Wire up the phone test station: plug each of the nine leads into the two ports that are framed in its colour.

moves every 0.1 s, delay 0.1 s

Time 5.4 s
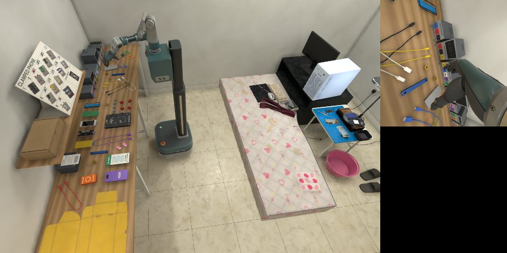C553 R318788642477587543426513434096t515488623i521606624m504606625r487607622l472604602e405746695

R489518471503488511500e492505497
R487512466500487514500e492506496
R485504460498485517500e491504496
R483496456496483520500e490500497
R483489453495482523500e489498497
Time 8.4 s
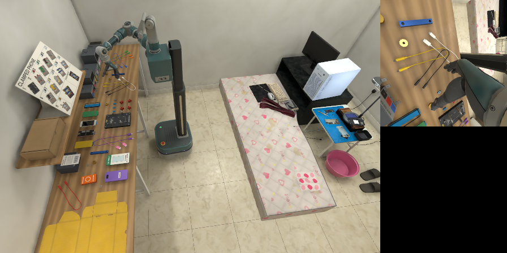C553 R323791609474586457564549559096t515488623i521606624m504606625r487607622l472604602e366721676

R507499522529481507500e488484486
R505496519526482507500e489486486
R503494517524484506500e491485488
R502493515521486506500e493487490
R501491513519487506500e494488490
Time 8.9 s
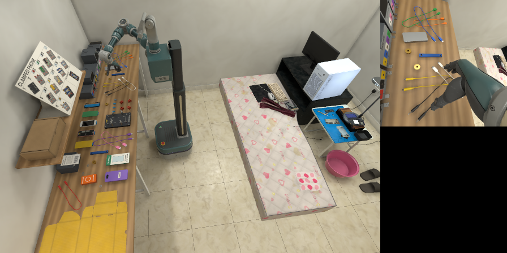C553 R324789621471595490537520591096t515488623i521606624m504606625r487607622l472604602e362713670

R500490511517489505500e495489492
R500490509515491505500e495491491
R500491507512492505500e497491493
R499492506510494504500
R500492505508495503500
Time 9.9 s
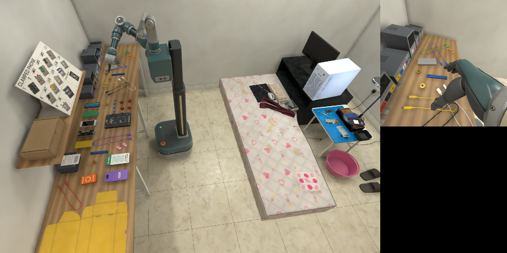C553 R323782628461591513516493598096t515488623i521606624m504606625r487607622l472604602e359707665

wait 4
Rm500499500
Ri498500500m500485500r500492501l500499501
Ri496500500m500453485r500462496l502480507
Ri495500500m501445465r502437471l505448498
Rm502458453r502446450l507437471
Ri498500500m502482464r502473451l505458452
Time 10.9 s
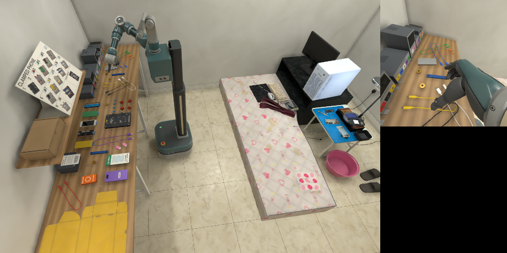C553 R323782628461591513516493598077t515488623i517605624m505554601r488553606l475566607e359707665

Rr501495473l502487461
Rl500500482
Rr500501497
Rr500500498l501500498
hold
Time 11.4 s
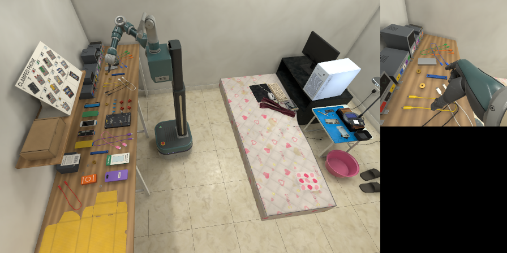C553 R323782628461591513516493598072t515488623i516606624m506544575r490540566l479539560e359707665

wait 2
R497505498500499499500t500505501i500495501
R492514497500497498500t500511502i500490502
R485526495499494496500t500512501i500489501
R479536494498491495500t500511500i500487496
R473546493498489493500t500510494i500489491
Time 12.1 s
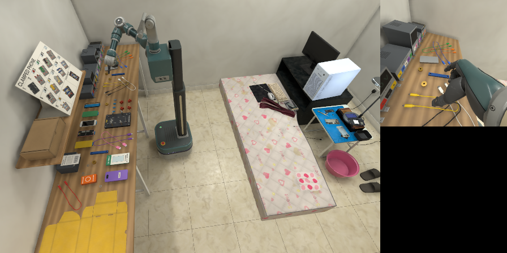C553 R318790627464593510510494599055t515499625i516594625m506544575r490540566l479539560e356711663

R469552492498488492500t500511488i500488485e487529488
R470550491497488493500t501511483i501489486e490535491
R474543493497490494500t501509487i501489491e493534493
R482531495498492496500t501511493i501490497e495523494
R489519496499495498500t501511497i501490499
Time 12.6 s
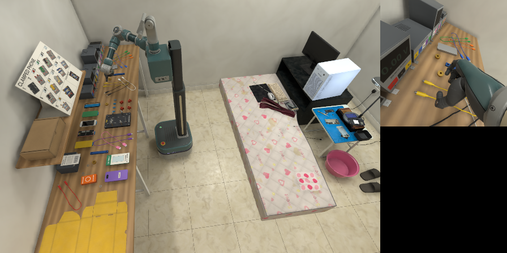C553 R303815623477597500490498599026t517518607i517573608m506544575r490540566l479539560e351725657

R495508497499497499500t501511499i501495500
Rt501508500i501495500
Rt500505500i500496500
Rt499496499i500495499m500500499
Rt500506496i502487494m500500497r500501498l500501498
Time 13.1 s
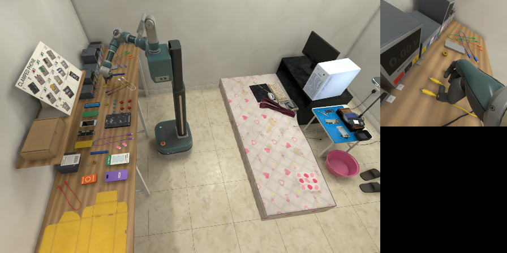C553 R302818623478598498488499599010t518529607i518564608m506543575r490540566l479539560e350726657

R501500499t500501500i500499500m500500499r500501500l500501500
Ri499503502m500500501
Rt500499501r500500501l500500501
Rt500500501
Ri500501500
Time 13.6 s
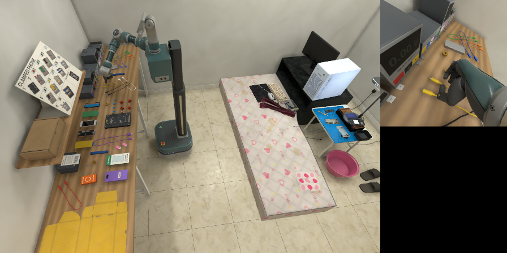C553 R302818623478597498488499599008t517531607i518564608m506543574r490541566l478539560e350726657

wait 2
R499503501
R496509503
R494515505
R494519505500499501500
R496518503
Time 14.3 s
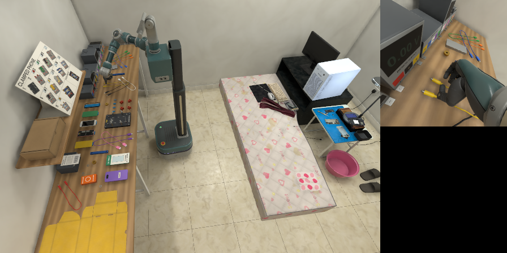C553 R299823625478597498487499599008t517531607i518564608m506543574r490541566l478539560e350729656

R498514500
R500508499
R501505499
hold
hold
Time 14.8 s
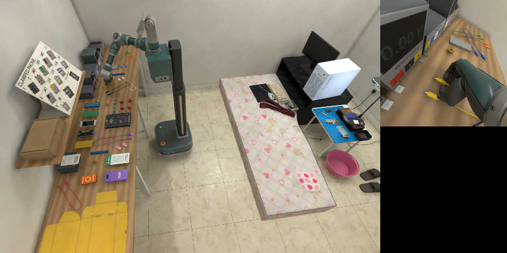C553 R299827625477597498487499599008t517531607i518564608m506543574r490541566l478539560e349732655

R501503499t500499500
Rt500503500i500497500
Rt500505500i500495500
hold
Ri501495500
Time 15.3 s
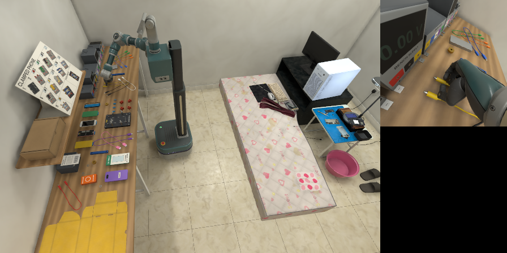C553 R299828625477597497487499599003t517534606i518560608m506543574r490541566l478539560e349732654

Ri501495500
Rt500497500i500499500
Rt501502497i501496497m500500498r500500499l500500499
Rt502509494i502491494m500500497r500500497l500500497
Rt502514492i502488492m500500497l501500497
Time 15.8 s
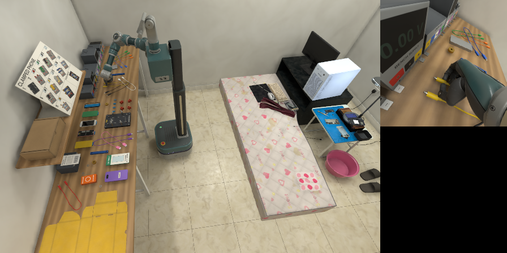C553 R299828625477597498487499599000t517535605i519557607m506543573r490541566l478539559e349732654

R501499500t501510495i501491495m500500497r500500497
Rt501507498i499493498m500500497r500500497l501501498
Rt502505499i497496499m500500497l501501498
Rt502505498m500500497r500500497l500500498
Rt502507497i501493497m500500497r500500497l500500498
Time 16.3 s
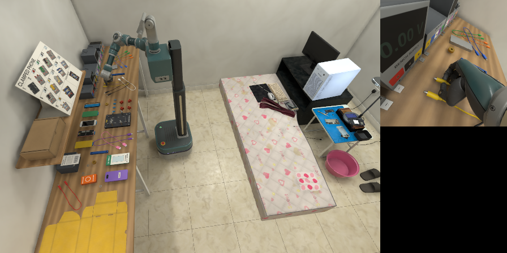C553 R299828625477597498487499599000t517536606i519556607m506544568r490540561l479540555e349732654

R501497499t502512494i502489494m500500497l500500498
R501494499m500500497r500501497l500501498
R502487500t502513493i502488493l500501498
R506480500t502513493m500501498
R514474500r500501499l500501499
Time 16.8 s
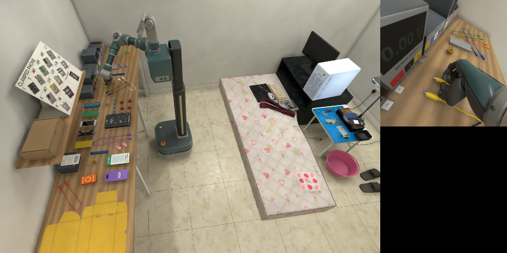C553 R299824625477597498487499599000t518536606i519556608m506544564r490541557l478541552e350730656

R524470501
R536470503
R546470503t502516491i503485491r499501499
R551468502t502518489i504483489e518486523
R551464500t503521487i505480486e518485521
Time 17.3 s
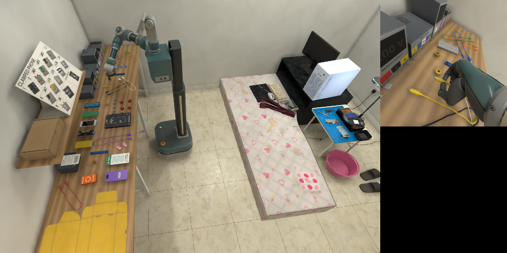C553 R315810626477597498487499599000t518537606i519556608m506545563r490542556l478542551e358722667

R550461498t503523484i505478483e518485520
R547460497t504525482i506477481
R539463496t504526480i506476479
R528471497
R509487498t504526481
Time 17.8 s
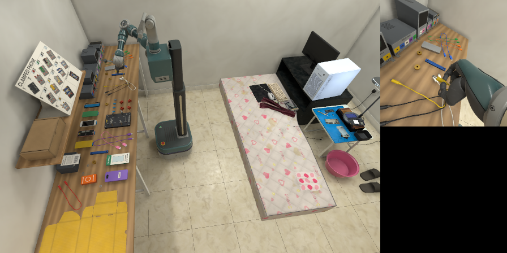C553 R337791625476597498487499599000t518537606i519556608m506545563r489543556l478542551e365716675

R490502500
R471518502t503522484i505478483m500501499r500501499l500500499
R458529504t502519488i504481487m500501498r500501498l500501498
R451535504t501515491i503485490m500501498e486510486
R449536504t502516490i504483489e484510483
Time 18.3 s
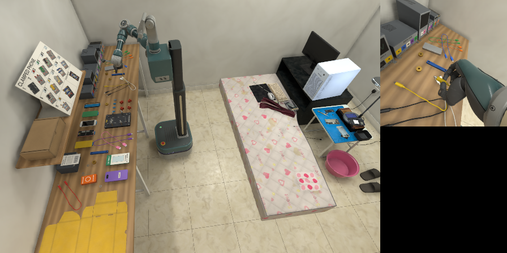C553 R326797626477597498487499599000t518537606i519556608m506545562r490543555l478543550e361719671

R449536504t502519488i504481486r500500501l501499501e483511481
R450535505t503521485i505479483m500500501
R455532504t504524483i506477481
R462527503t504526481i506475479
R472520502
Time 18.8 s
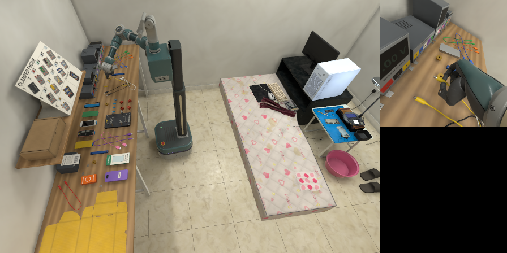C553 R301815629478598498487499599000t518537606i519555608m506546562r490543555l478542550e353726661

R482512501
R492505500
R498501499t503522484i506478482
Rt502519488i504481486m500500499r500501499l500501499
Rt501515491i503484489m500500498r500501498
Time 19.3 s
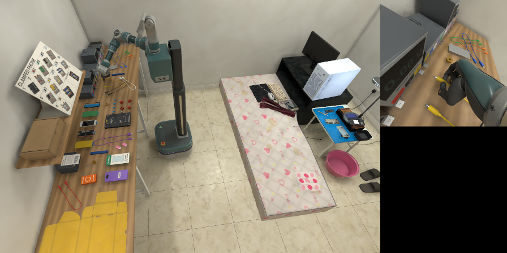C553 R295820630477597498487499599000t518537606i519556608m506546562r490543555l478542550e351728658

Rt501512493i503487491m500500499r500501499
Rl500499500
hold
R501499500m500499501r500500501l501499501
hold
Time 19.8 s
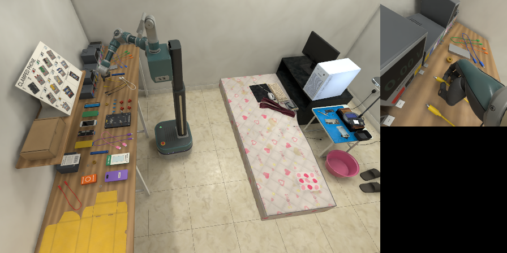C553 R294820630477597498487499599000t518537606i519556608m506545562r490544555l478542550e351728658

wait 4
R494500498500499500500
R487500497
R481500497500498500500
R480500497500498500500
R482500497500498500500
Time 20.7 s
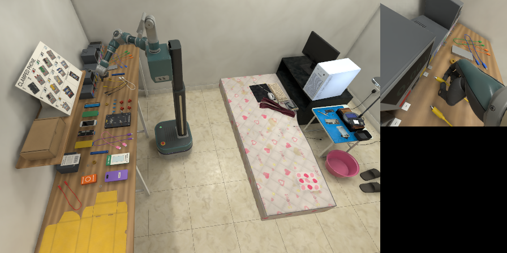C553 R288821629478597498485499599000t518537606i519556608m506545562r490544555l478542550e349729655

R487500497
R491499497500501501500
R493498498500502501500
R495498498500503501500
R496498498500503500500t501514492i503486490m500500501r500499500
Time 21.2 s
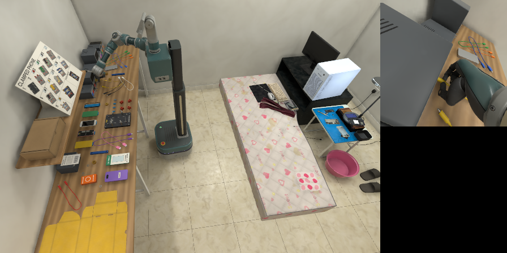C553 R282821629478597498486499599000t517537606i519556608m506545562r490544555l478542550e348730652

R497499498t502516490i504483488
Rt503519488i505481485
Rt504522486i505479483
Rt505524483i506477480
Rt505526481i507475478
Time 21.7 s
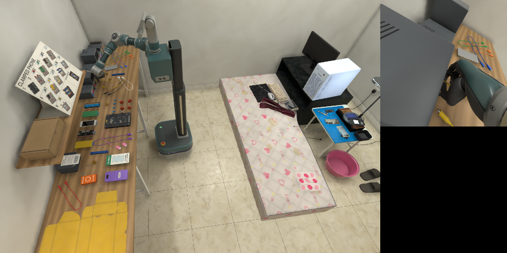C553 R282821628478597498488499599000t517537606i519556608m506545563r490543556l478542550e347730651

hold
hold
hold
R497498498500502501500
R495498497500505501500
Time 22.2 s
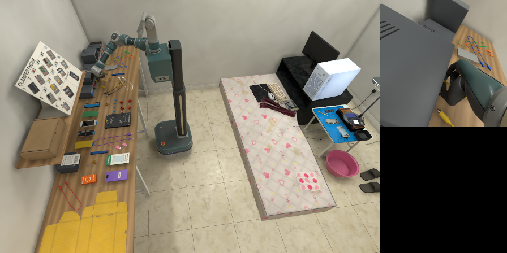C553 R282821628478597498489499599000t517537606i519556608m506545563r490543556l478542550e347731650

R492497497500506500500
R491497497500505500500
R492497498500503501500
R496497498
hold
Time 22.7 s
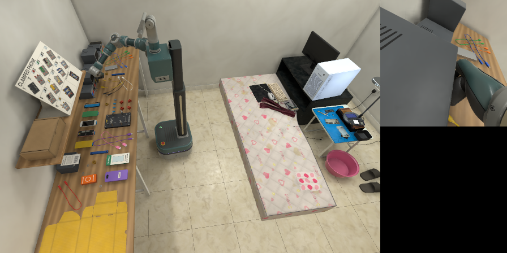C553 R280821628477597500496499600000t515538606i519556608m506545563r490543556l478542550e346732647

hold
R498498498t503514492i503485490
R499498499t500499500i500499500
R500499499500500500500i500501500
R501499499t500498500i499501500
Rt501498500i500502500
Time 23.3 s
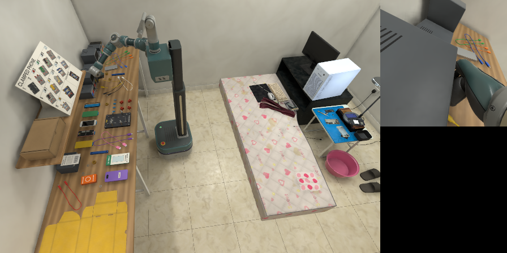C553 R280821628477597500496499600001t515536606i518558609m506545563r490543556l478542550e346732647

Rt501497500i500502500
Rt500496500i500503499
Rt500498500i500503499
hold
Rt501500500m500499505r500499502l500499501
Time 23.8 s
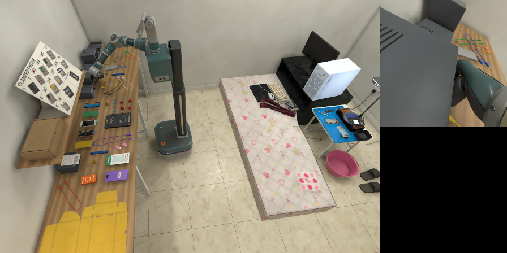C553 R280821628477597500496499600006t516533606i518562608m506545563r490543556l478542550e346732647

R502499500i500499500m500498507r500498506l500498505
R502499501i500499500m500499509r500499505l500498504
Rr500499503l501499506
Rt501500501m500501504r500498504
Rm500500502l501500504
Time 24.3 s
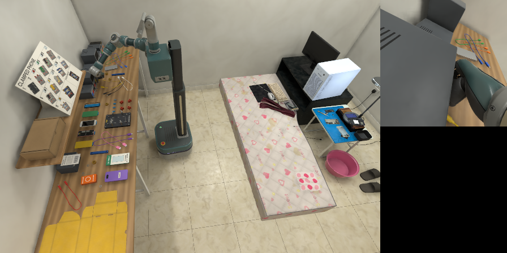C553 R280821628477597500496499600005t517532606i518561608m506543572r490540562l479539557e346731648

Rm500500502r500499503l500500502
R502497499t500497500i499503500r500500502
R502495499l500500501
R505490500r500501501
R509485501
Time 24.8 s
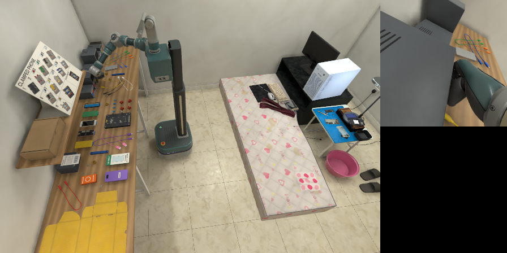C553 R281819628477597500496499600009t517530606i518564608m506543574r490540565l479539560e346730649

R514481499500501500500
R519480494500502500500i500499500
R524487485500504500500e499491501
R525496475500507500500
R523506467501508499500
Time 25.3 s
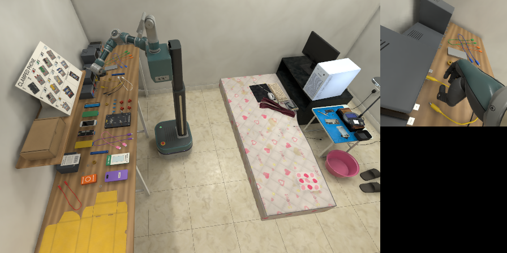C553 R291813621477597502503499600009t517530606i518564608m506543574r490540566l479539560e347726651

R520513464500509499500
R515514469500508500500
R510511477500506500500
R506506486500504500500
hold
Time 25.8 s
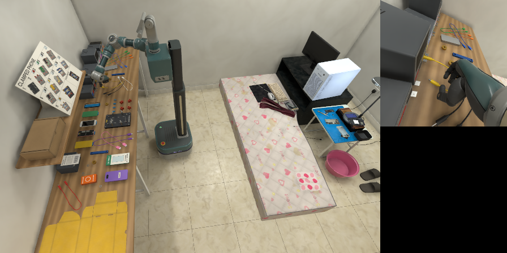C553 R296818610477597505513498599009t517530606i518564608m506543574r490540566l479539560e343731640

hold
hold
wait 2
R500499498
hold
hold
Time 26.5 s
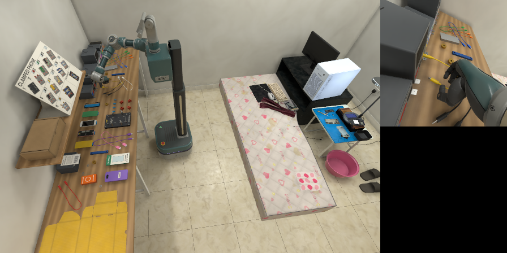C553 R296818609477597504514499599009t517530606i518564608m506543574r490540566l479539560e343731640

hold
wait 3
R499504502500501500500
R497509504500503500500
R496515505500504500500
R496518505500504500500
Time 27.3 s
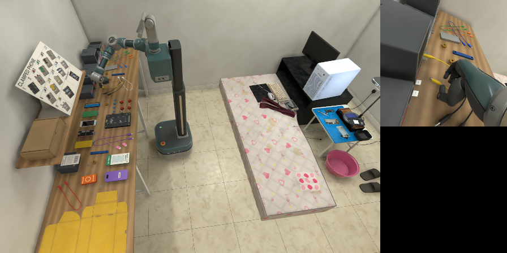C553 R295821611478597505517499599009t517530606i518564608m506543574r490540566l479539560e343733639

R497517503
R499513501
R501509499
R501505500
R501502500
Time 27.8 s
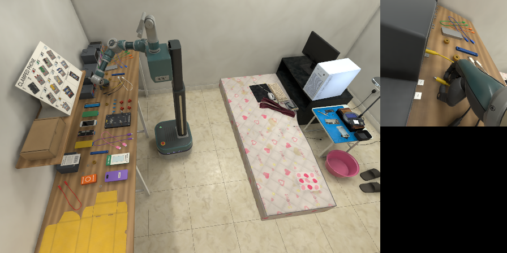C553 R294828612478597506519499598009t517530606i518564608m506543574r490540566l479539560e343737637

hold
Rt500501500
hold
hold
R501501499
R501502500
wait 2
R501503500
Rt500502500i500498500
Rt500504500i500495500
hold
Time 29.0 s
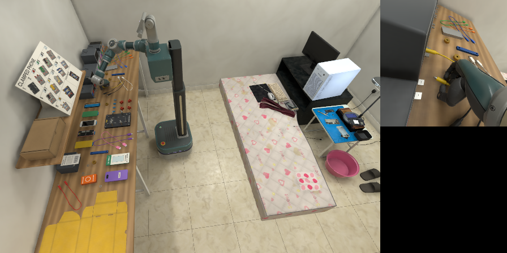C553 R294828612478597506519499598008t517531606i518563607m506543574r490540566l479539560e343738636

Rt500504501i500496501
Ri500496501
Ri500496501
Rt500498500i500498500
Rt501503497i501496497m500500499r500500499l500500499
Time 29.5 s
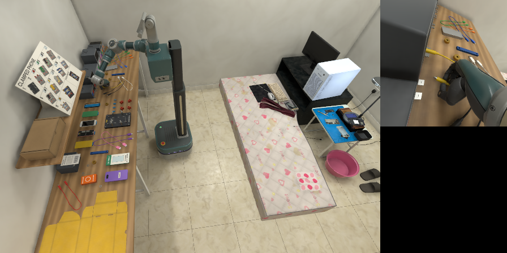C553 R294828612478597506519499598001t518535606i518557608m507543574r490540566l479539560e343738636

Rt501509494i502491494m500500497r500500497l500500497
Rt502514493i503488493l501500497
Rm500500497r500500497
Rt501513494i502488494m500500497r500500497l501501498
Rm500500497l501500498
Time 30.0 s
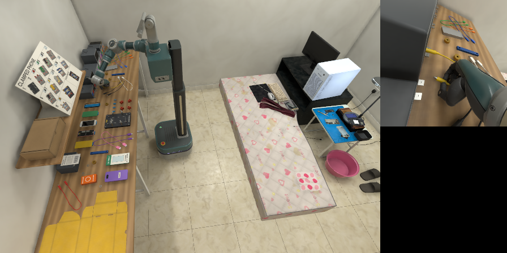C553 R294829612478597506519499598000t518536604i519556606m507543571r490540562l479539557e343738636

Rm500500497r500500497l500500498
Rm500500497r500500497l500500498
hold
Rt502514493i500486493m500500497r499501498l500501498
R502500499t504522486i502480486
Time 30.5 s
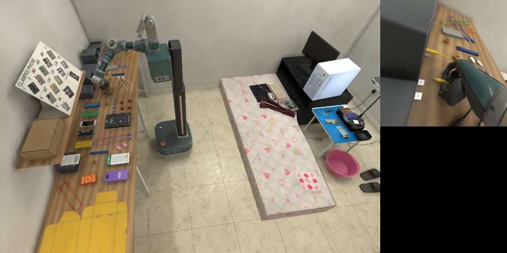C553 R294829612478597506519499598000t517536605i521555606m507543566r491540558l479540553e343738636

R502497499t504525483i503477483m500501498l500501498
R503490499t505526482i505476482m500501498r500501499
R504482500t505525483l500501499
R511475499t504521486i505480485m500501498r500501498l500501499
R520471498500498500500t503518489i504483488m500501498r500501498l500501498
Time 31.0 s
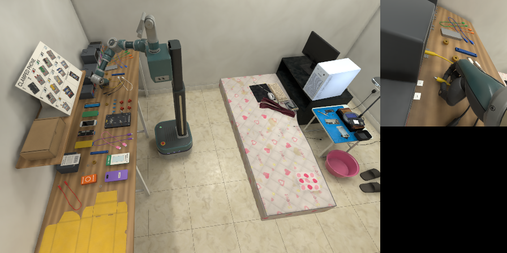C553 R295824612478597506519499598000t517537605i519555607m507545563r490541557l478542551e343734639

R533468499500496500500t503514493i503487492m500501498
R542466503500495500500t503513493r500501499
R547465510500495500500t503516490i504484489m500500501
R547463516501494499500t502520488i504482487l500500501e517475534
R542465521501494499500t503522485i505480484r499501501
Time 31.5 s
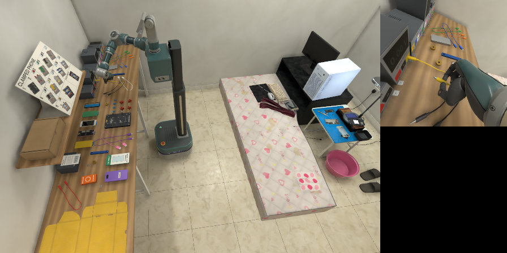C553 R315805615477597503510499599000t519537606i519555608m507545562r490543555l478542550e349723655

R533469524501493499500t503524483i505478482
R516482526500494500500t503526481i506476480
R499497526500494500500
R479515526501494500500
R463527525501493500500t503521485i505479484m500500499r500500499
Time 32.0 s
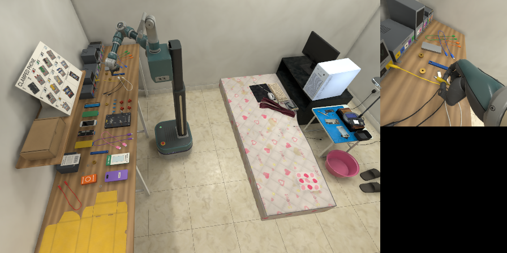C553 R322798626477597501500499600000t518537606i519555608m507546562r489543556l478542551e359719669

R455535525500493500500t502517489i504482487m500500498r500501498l500500499
R453535524500494500500t502516491i504484489m500500499e497519498
R457533523500495501500t502519488i504482486r500500499l501500500e496520497
R462529520500495501500t503521486i505479484m500500501r500500501
R472522514t503524483i505477481
